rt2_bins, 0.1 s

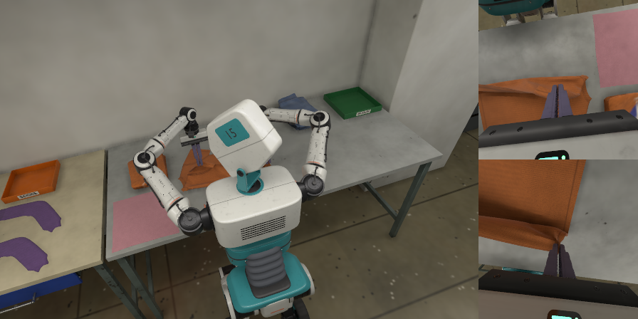R 420 -201 877, -35 -1 -93, 2 -100 0, 5. L 458 142 949, -21 0 -98, -1 100 0, 4. Base. Camera -654 199 1936, 72 -17 -67, -29 -95 -8

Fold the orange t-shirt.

0 123 128 129 128 128 128 242 118 128 134 128 128 128 251 128 128 128
